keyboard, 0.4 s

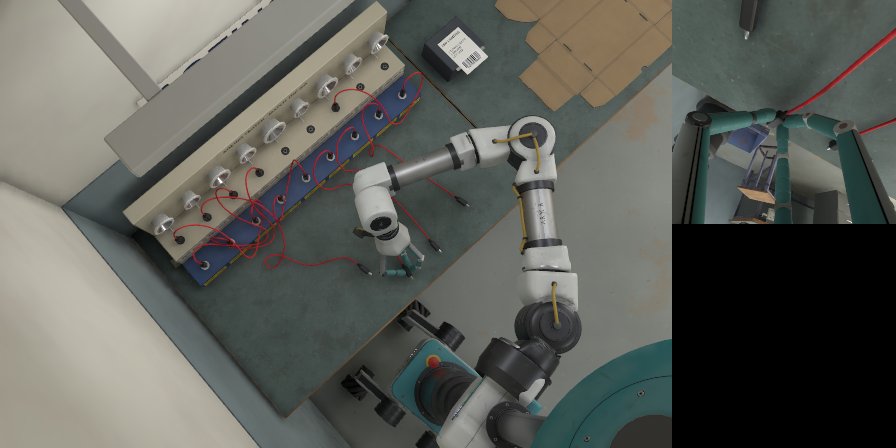R 177 1494 161, 33 89 -32, 70 0 72, 5, tips 0 -17 197, 0 3 198, -6 2 200. Base. Camera 1525, 0 98 18, 100 0 0

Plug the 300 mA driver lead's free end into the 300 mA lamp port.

> a16 r51 w97 i11 q2 j12 z49 thumb 0 2 -2 index -3 -1 -2 middle 3 -1 -2
